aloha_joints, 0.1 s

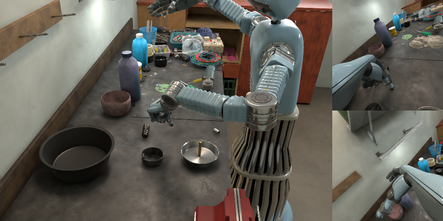R joints 97 68 -43 131 -124 98 -21, 530 -83 485, 57 75 -34, 73 -65 -22, 108, tips 16 23 126, 25 155 127, 7 155 127, -11 156 122, -28 156 103. L joints 33 84 -32 107 109 -53 -18, 462 239 114, -31 -4 -95, -68 71 19, 12, tips 17 -64 127, 17 -114 127, 7 -70 81, -9 -64 71, -20 -61 63. Torso joints 366. Camera 344 1293 817, 10 -85 -52, -99 -12 1
[0.584, 1.464, -0.559, 1.871, 1.904, -0.929, -0.319, 0.11, 0.017, -0.064, 0.127, 0.017, -0.114, 0.127, 0.007, -0.070, 0.081, -0.009, -0.064, 0.071, -0.020, -0.061, 0.063, 1.686, 1.181, -0.750, 2.290, -2.157, 1.718, -0.364, 1.00, 0.016, 0.023, 0.126, 0.025, 0.155, 0.127, 0.007, 0.155, 0.127, -0.011, 0.156, 0.122, -0.028, 0.156, 0.103, 0.366]

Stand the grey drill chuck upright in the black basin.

[0.669, 1.459, -0.646, 1.989, 1.594, -0.864, -0.046, 0.10, 0.016, -0.065, 0.127, 0.016, -0.114, 0.127, 0.007, -0.069, 0.082, -0.009, -0.064, 0.071, -0.020, -0.061, 0.063, 1.685, 1.183, -0.749, 2.291, -2.156, 1.716, -0.364, 1.00, 0.016, 0.023, 0.126, 0.025, 0.155, 0.127, 0.007, 0.155, 0.127, -0.011, 0.156, 0.122, -0.028, 0.156, 0.103, 0.366]
